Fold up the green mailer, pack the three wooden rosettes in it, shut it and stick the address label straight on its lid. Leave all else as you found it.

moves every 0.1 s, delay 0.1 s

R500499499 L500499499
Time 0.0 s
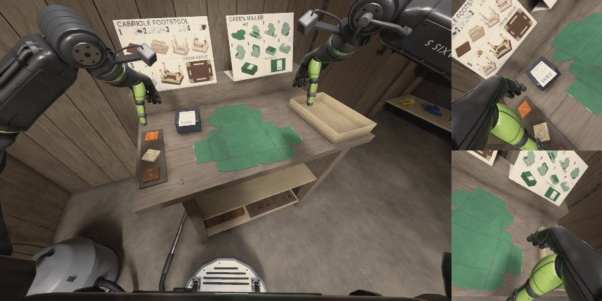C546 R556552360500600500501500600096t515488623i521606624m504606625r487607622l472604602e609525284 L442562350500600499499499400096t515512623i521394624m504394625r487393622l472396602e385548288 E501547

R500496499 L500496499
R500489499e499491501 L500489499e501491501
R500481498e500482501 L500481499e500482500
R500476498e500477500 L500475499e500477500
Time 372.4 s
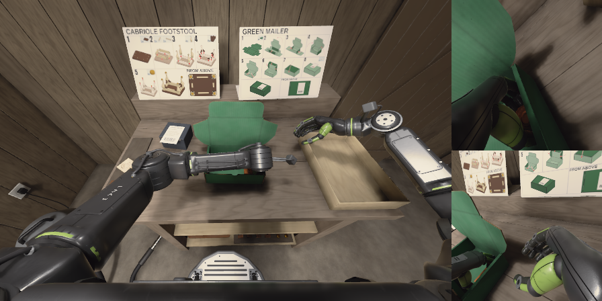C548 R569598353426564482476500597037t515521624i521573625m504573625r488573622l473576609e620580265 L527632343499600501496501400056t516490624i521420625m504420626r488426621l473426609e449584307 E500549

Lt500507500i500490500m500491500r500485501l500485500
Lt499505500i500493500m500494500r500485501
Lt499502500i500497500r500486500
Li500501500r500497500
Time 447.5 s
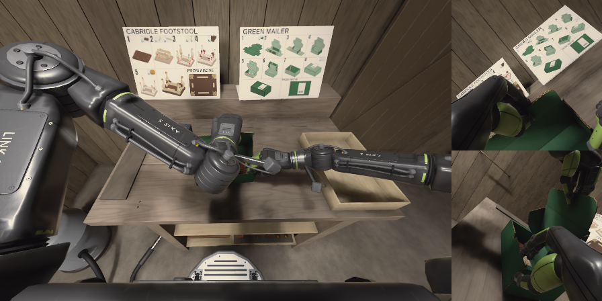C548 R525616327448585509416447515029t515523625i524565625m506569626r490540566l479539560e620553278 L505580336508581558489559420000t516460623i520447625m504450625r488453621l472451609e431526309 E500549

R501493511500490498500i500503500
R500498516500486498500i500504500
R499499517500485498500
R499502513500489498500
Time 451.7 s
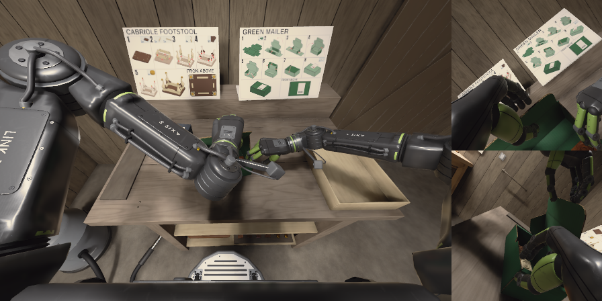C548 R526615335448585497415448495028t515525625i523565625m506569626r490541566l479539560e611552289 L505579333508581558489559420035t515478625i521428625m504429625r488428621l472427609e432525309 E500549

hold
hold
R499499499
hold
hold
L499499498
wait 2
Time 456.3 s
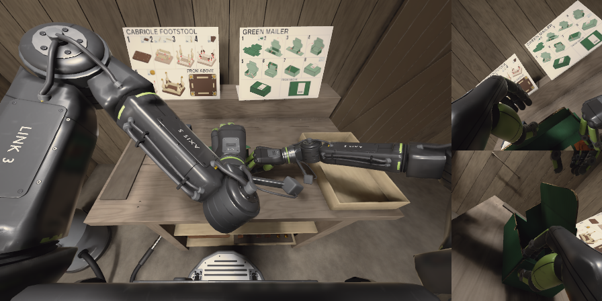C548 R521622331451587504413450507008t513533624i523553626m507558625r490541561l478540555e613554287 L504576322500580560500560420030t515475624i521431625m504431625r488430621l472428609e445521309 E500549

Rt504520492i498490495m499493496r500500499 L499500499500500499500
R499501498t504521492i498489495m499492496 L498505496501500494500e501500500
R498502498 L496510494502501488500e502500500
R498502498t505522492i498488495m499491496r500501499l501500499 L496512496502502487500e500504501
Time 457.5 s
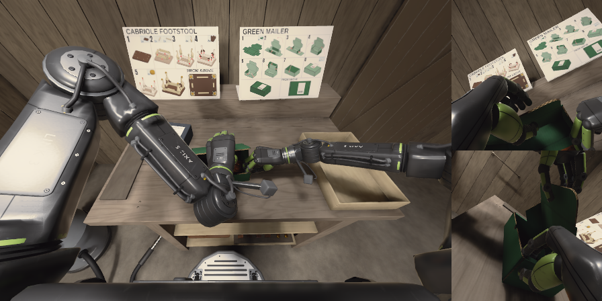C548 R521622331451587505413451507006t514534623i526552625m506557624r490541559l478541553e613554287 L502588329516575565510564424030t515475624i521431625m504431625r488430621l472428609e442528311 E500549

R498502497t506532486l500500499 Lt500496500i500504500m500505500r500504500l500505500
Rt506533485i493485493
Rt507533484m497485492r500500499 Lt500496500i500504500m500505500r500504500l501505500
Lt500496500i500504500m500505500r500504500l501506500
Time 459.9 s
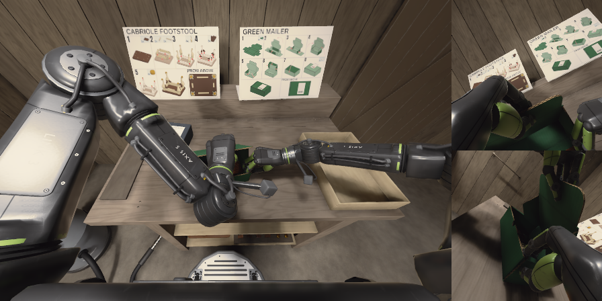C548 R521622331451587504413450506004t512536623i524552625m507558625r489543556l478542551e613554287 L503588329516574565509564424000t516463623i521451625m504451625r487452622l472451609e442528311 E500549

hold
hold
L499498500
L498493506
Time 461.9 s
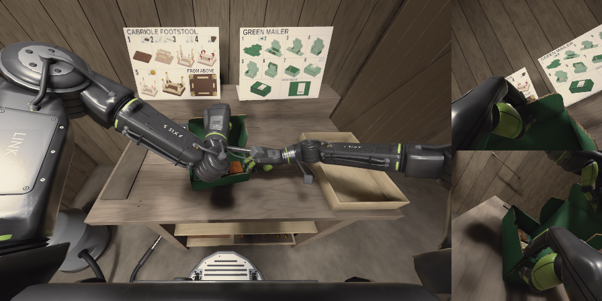C548 R522623332451587504413450507004t513536623i524552625m506558625r489543556l478542551e613555288 L499577354514555583507583444000t516461623i521450625m504451625r487451622l472450610e431530311 E500549

L501515501516499501500e510534509
L502516500515499501500m501515492r502509495l503503498e510533508
L502517499515500501500e517526506
L502518499515501501500e517528504
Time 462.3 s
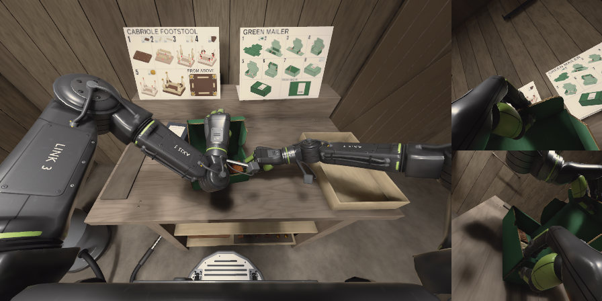C548 R522622332451587504413451507004t513536623i524552625m506558625r489543556l478542551e613555288 L499580355511533594504594466000t515462623i521451625m505450626r487449623l472449610e436540314 E500549

L503517498514501501500t506463479m500514493r501508496l501503499e499544503
Re500501500 L502513498508500500500e491540501
Rt514538478i494477487 Le496519500
R499501499500500501500
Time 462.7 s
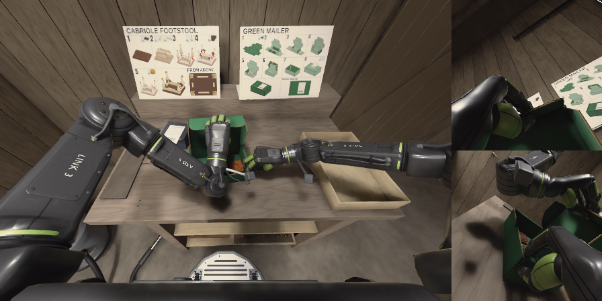C548 R522621331451587504413451507005t514536623i524553625m506558625r489543556l478542551e614553288 L499581355511519597502598480000t515462623i521451625m505449626r486448623l472449610e435550314 E500549

hold
Lt504471487i498517492m500511494r502507497
L502507497497500498500t501489496i499506497m500504498r501502499l500501500
L501509496496500498500t500501500i500499500m500499500r500499500l500499500e496513499
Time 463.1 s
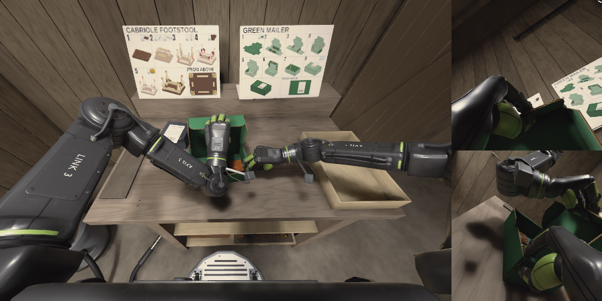C548 R521621332451587504413450507005t514536623i523553625m506558625r489543556l478542551e613553288 L499581355511520597502598480000t515463623i521451625m506449626r486447623l471449610e434551314 E500549

L500509495495500499500t500503500i501497500m500497500r500497500l500497500e492513499
L500509495495500499500t501504500i501495500m500496500r500495500l500496500e493512499
L500509495495501499500t501516500i501482500m500484499r500481498l500479500e494513498
L500506495496501498500t501523500i501472498m499479498r502476496l500477499e494511498
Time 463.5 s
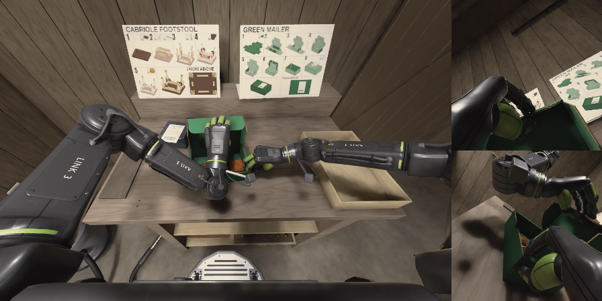C548 R521621331451587504413450507005t514536623i523553625m506558625r489543556l478542551e613553288 L499585353512526596502596473015t515470624i522441626m506439627r486437624l471440610e431555314 E500549

L499506495496500498500t500514501i500473497m499481497r501479496l501483499e494511498
L499506495496500499500t500505501i498481496m498484496r502492499l500493499e494511498
L499504494496500499500i498498500m498492497r500501501l501495500e494510498
L498504495496500499500i499507502m499501501r500504501e493509498
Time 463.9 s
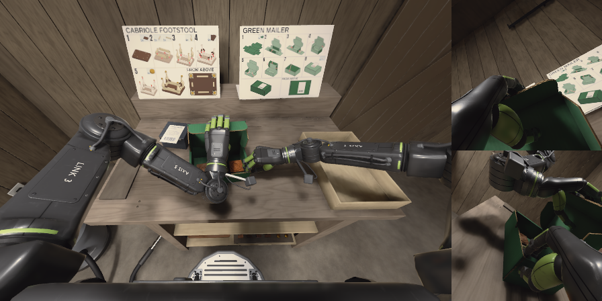C548 R521621331450587504413450507005t514536623i523553625m506558625r489543556l478542551e613553287 L499587351512532594504595468054t515484625i521414623m504416623r488419621l472422609e428560312 E500549

L498504497492500498500m500507502r500503501e489512496
L499505497489501498500i500505501r500502500l501499499e486512495
L499503498493501499500e491506497
L499500497497500499500i500503501
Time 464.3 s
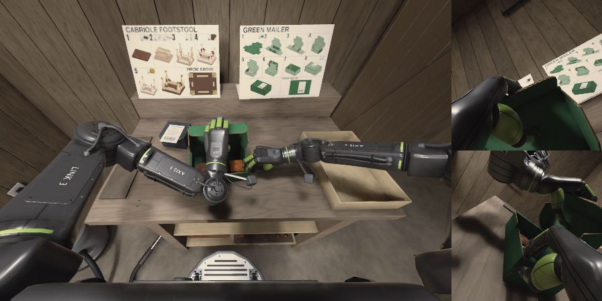C548 R521621331451587504413450507005t515536623i524554625m506558625r489543556l478542551e613553287 L498589350513542590505590457047t515484625i521421625m504422625r487422621l473419609e424563311 E500549

L501494491494500499500e496504498
L502488484489500498500i500503500l500501500
Rt513537479 L501485481486500498500
L501485481484500498500t500501500i500498500m500499501r500499500l499500501
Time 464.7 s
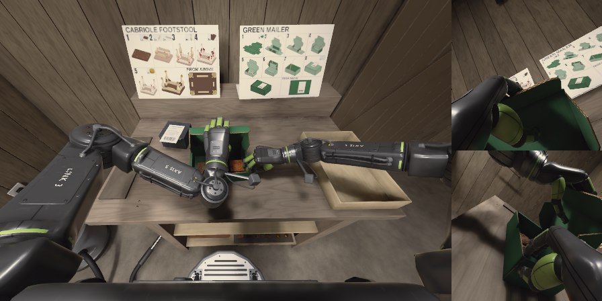C548 R521621331451587504413450507005t515536623i523553625m506558625r489543556l478542551e613553287 L499586344513555582507582444045t515484625i521424625m504423625r487422621l473419609e422564310 E500549

L501486483483500498500
L500487485482500498500i500498500m500499500r500499500e499492501
L499487491482499499500
L499486497483497500500
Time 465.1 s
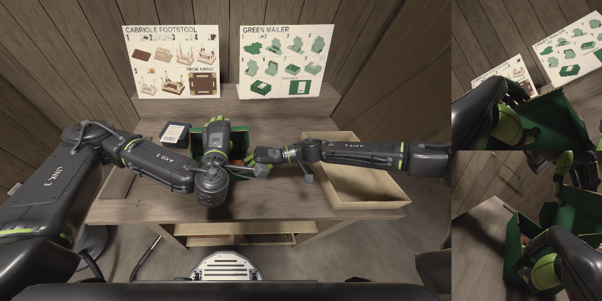C548 R521621331450587504414450507005t515536623i523553625m506558625r489543556l478542551e613553287 L500581338514575565509564424048t515484625i521422626m504422625r487421621l472419609e422561311 E500549

L498487499483497501500
L497486499482498502500e501488502
L494481500482498502500e500477501
Re499502501 L491476501482498503500e495470500
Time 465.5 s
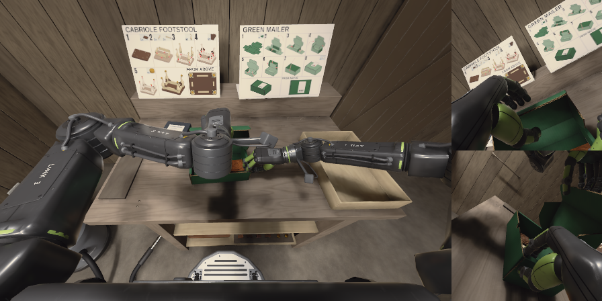C548 R521621331450587504414450507005t515536623i523553625m506558625r489543556l478542551e613553287 L498576337510590543512542410048t515484625i521422626m504421625r487421621l472419609e423555312 E500549

Re499502501 L488474502482498503500e493467498
L487476503482498503500t500499500i500501500r500502500l500502500e492467496
L481477509484498505500t500494499i500503500m500501500e488466493
L476482515486499507500t500499500i500501500m500501500e485466490
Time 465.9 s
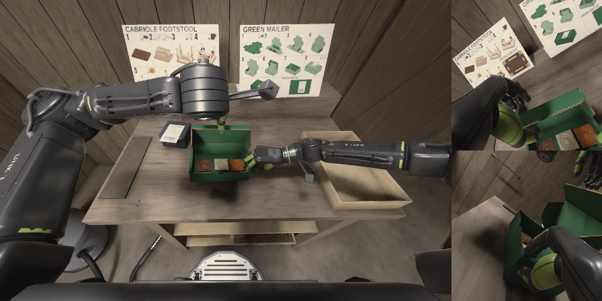C548 R521621331450587504414450507004t515536623i523553625m506557624r489543556l478542551e613553287 L492565339503598519513518402046t515483624i521423626m504422625r487423621l472420609e419540310 E500549

L482491511491500505500t500493499i500504500m500502500e489481493
L492496503t500502500i501500500e496494497
Lt500502500i501500500
Li500499500
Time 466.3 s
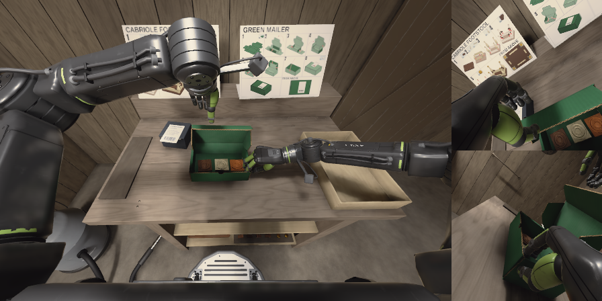C548 R521621331450587504414450507004t516536623i523553625m506557624r489543556l478542551e613553287 L488563342499599510512510401043t515481624i522424626m504423625r487423621l472421609e416534308 E500549

R499500499500500500500t511537479i494475486m499482489
R498500499500500496500
R497500499500500492500 L499500499
R497500499500500490500
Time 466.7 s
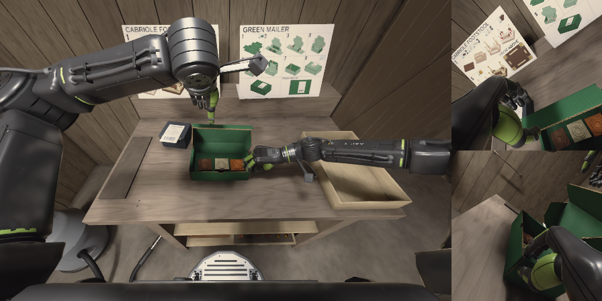C548 R521621331456590504411455507004t516536623i523554625m504556624r489543556l478542551e612549289 L488563342499599511512511401044t515483624i521424626m504423625r487423621l472421609e416534308 E500549

R498500499500500490500
hold
R500500499501501498500t509537480i494474486m501484492 L500499499
hold
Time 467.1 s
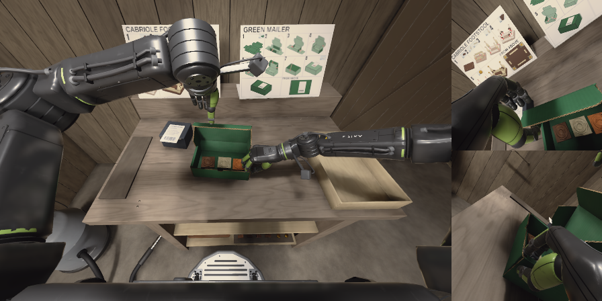C548 R521621331464593504407464507004t517536623i523554625m505555623r489543556l478542551e610544291 L488563342499599511512511401044t515483624i521424626m504423625r487423621l472421609e417534308 E500549

R501500498500500500500
Rt506537480i494474485m497486492
hold
L502499500t500505500i500495500m500495500r500495500l500495500
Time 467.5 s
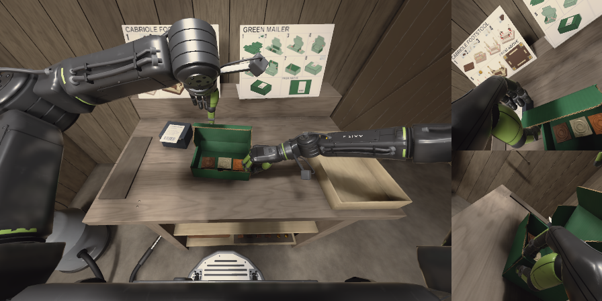C548 R521621331464593504407464507004t518536623i523554625m508555624r489543556l478542551e610543291 L488563342499599511512511401044t515483624i521424626m504423625r487423621l472421609e416534308 E500549

L514503504501504500500e509491501
L528506509501508500500e515490503
L535507511502510500500
L535508511502510500500
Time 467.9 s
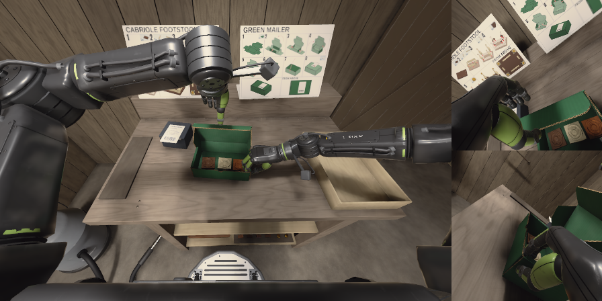C548 R521621331464593504407464507004t518536623i523554625m508555624r489543556l478542551e610544291 L498566345500599512502512401053t515487624i521419626m504419625r487418621l472416610e423532309 E500549

Rt505536480 L532508510502510500500
L527510509503508500500
L517514506503505499500
L508517502504502499500
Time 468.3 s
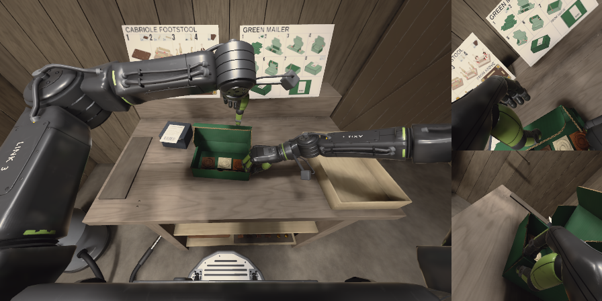C548 R521621331464593504407464507004t518536623i523554625m508555624r489543556l478542551e609544291 L510571350501599515491515402054t515487624i521419626m504419625r487418621l472416609e430536312 E500549

Rt504536480m497487493 L501514495505500499500
L498510489506500499500
L498509486506500499500e497503500
Rm501485492 L498510487505500499500e499502500
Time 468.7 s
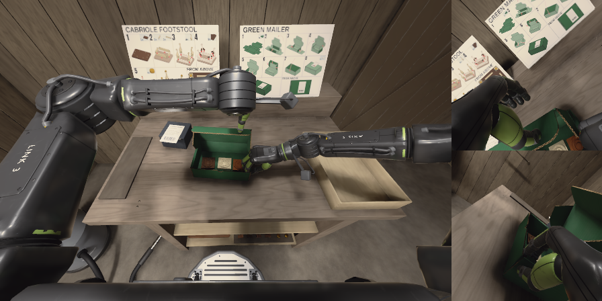C548 R521621331464593504407464507004t517536623i523554625m504555624r489543556l478542551e610544291 L511577347502597523491523403054t515487624i521419626m504419625r487418621l472416609e430539312 E500549

L498510489504500500500
L498512492
Rt504536480m504484490 L499513495499500500500t500501500
L499513498496500500500
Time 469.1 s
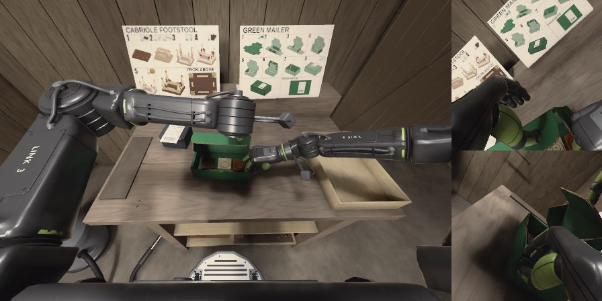C548 R521621331464593504407464507004t517536623i523554625m503555624r489543556l478542551e610544291 L510582343502597526491526404054t515488624i521419626m504419625r487418621l472416609e430541313 E500549

L499512503492500501500
Rt502536481m499486493 L500512508489500501500
Rm498487493 L500511510487500501500
L500510511486500501500
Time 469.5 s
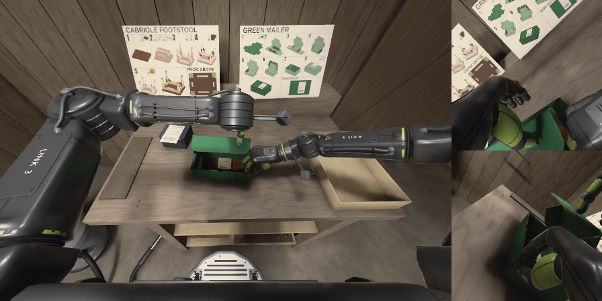C548 R521621331464593504407464507004t517536623i523554625m504555624r489543556l478542551e609544291 L510587346501599510491510401057t515491624i521419626m504419625r487418621l472416609e430544313 E500549

Rm501485491 L500510512486500501500t500497501
L500511512487500501500t500495501
L500507507492500501500t501492500
R499500500t503536481m504483490 Lt501490500
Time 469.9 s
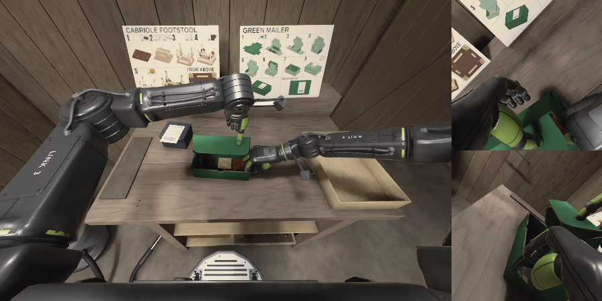C548 R521621331464593504407464507004t515536623i523554625m501555624r489543556l478542551e609544291 L511591349499600491490491401061t515495625i521419626m504419625r487418621l472416609e433547314 E500549

Lt501488500
Lt501488500
Rt501536481m500486493 Lt501496500i500506500m500506500r500506500l500505500
Rm500487493 L498501500t501500500i500512500m500512500r500512500l500511500
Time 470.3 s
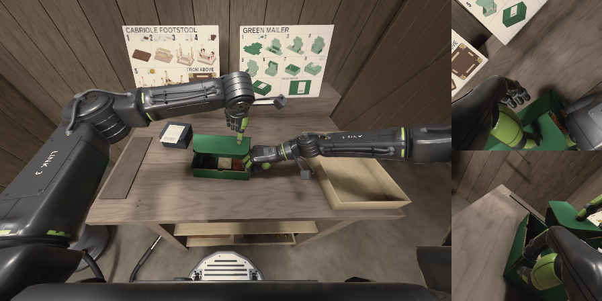C548 R521621331464593504407464508004t516536623i523554625m505555624r489543556l478542551e609544291 L511591349499600491490491401058t515493625i521420626m504420625r487420621l472417610e433547314 E500549

L498502498t500499500i500508500m500508500r500508500l500506500
L498502496502499500500t500490500i500499500m500497500r500501500
Rm496491496 L498501496
L498501496
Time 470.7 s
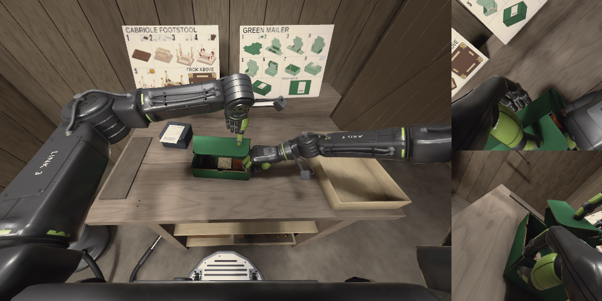C548 R521621331464593504407464508004t516536623i523554625m509555624r489543556l478542551e609544291 L511592348499600491491491401054t515493624i521425626m504423625r487426622l472423610e433547314 E500549

L498501497502500500500
Rt501535481i494473485m498487493 L498502497
L498502496e499499500
Rm500486492 L498501496e498498499
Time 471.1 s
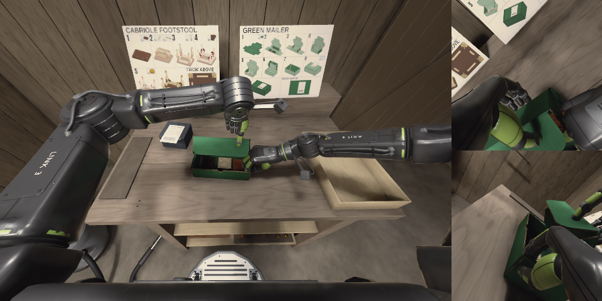C548 R521622331464593504407464508004t515536623i523554625m505555625r489543556l478542551e609544291 L510593347499600492491492401052t515490624i521424626m504421625r487425622l472423610e432547314 E500549

L498501496502500499500e497498499
L498502495e499502500
Rt501535481m496491495 L498499496502499500500t501495500
L498501497
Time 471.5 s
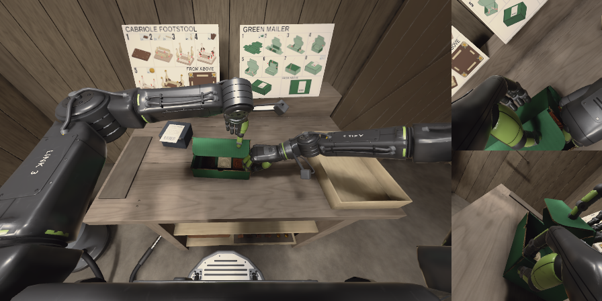C548 R521621331464593504407464508004t515536623i523554625m509555625r489543556l478542551e609544291 L510592345500600494492494401051t515489624i521424626m504421625r487425622l472423610e432546313 E500549

L498502496502500500500
Rm498488494
Rt501535482m498487493
hold
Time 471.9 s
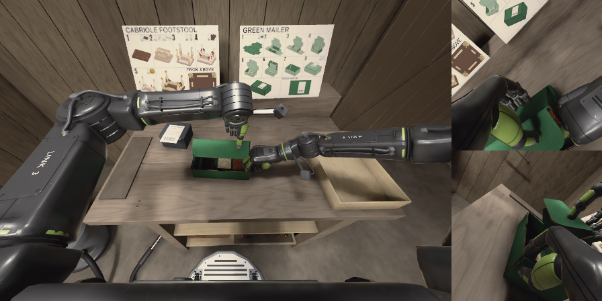C548 R521621331464593504407464508004t515536623i523554625m507555625r489543556l478542551e609544291 L510593344500600495491495401049t515487624i521424626m504421625r487425622l472423610e431546313 E500549

hold
Rm500486492
hold
Rm499488493
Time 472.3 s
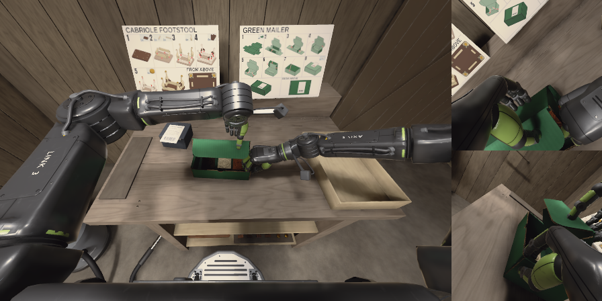C548 R521621331464593505407464508004t515536623i523554625m510555624r489543556l478542551e609544291 L510593344500600494491494401050t515487624i521424626m504421625r487425622l472423610e431546313 E500549

Rm496491495
hold
Rm497489494
hold
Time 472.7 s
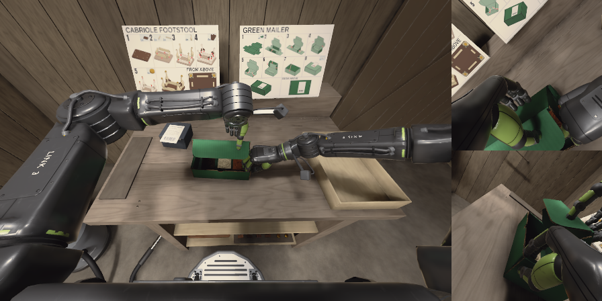C548 R521621331464593504407464508004t515536623i523554625m507556625r489543556l478542551e609544291 L510593344500600495491494401050t515488624i521424626m504421625r487425622l472423610e431546313 E500549

Rm498487493
hold
hold
Rm500486492
hold
hold
hold
hold
hold
hold
hold
hold
hold
hold
hold
hold
hold
hold
hold
hold
Rt500535482i494473484
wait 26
Rt500534482i494472483
hold
hold
hold
hold
hold
hold
hold
hold
hold
hold
hold
hold
hold
hold
hold
hold
hold
hold
Rt499534482
hold
hold
hold
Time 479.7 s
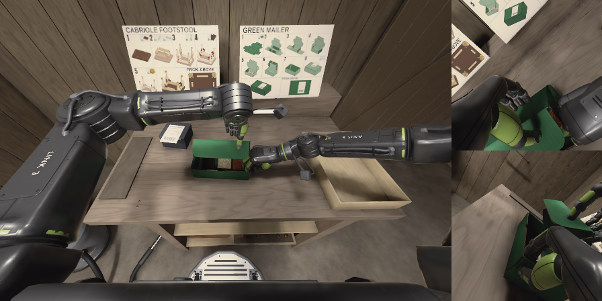C548 R521621331464593504407464508004t513536623i523553625m505555625r489543556l478542551e609544291 L510593344500600495491494401050t515487624i521424626m504421625r487425622l472423610e431547313 E500549

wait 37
Rt498534483m500486491
hold
Ri494471483m499487493
Rt499534483m498489495
L499501500498499500500r500499500l500499500
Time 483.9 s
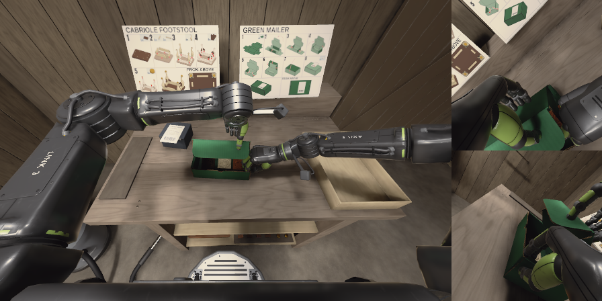C548 R521621331464593504407464508004t513536623i523553625m506555625r489543556l478542551e609544291 L510593344500600494491494401050t515487624i521424626m504421625r487425622l472423610e431547313 E500549

Rm499487493 L499502500495499500500t500497500i500499500r500497500l500497500
L499503501493499501500i500498500r500496500l500496500
L499503501493499501500t500497500
L499504501493499500500
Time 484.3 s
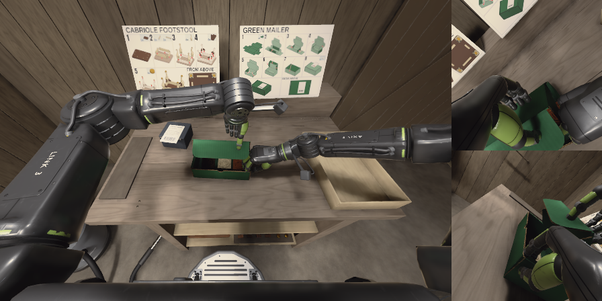C548 R521621331464593504407464508004t513536623i523553625m506555625r489543556l478542551e609544291 L510594344499599484493484401051t515488624i521423626m504421625r487422622l472420610e433547314 E500549

L499504501493499500500t500496500
L499504502493500501500t501495500
L499505502493500501500t501494500
L499506503494500500500t501493500
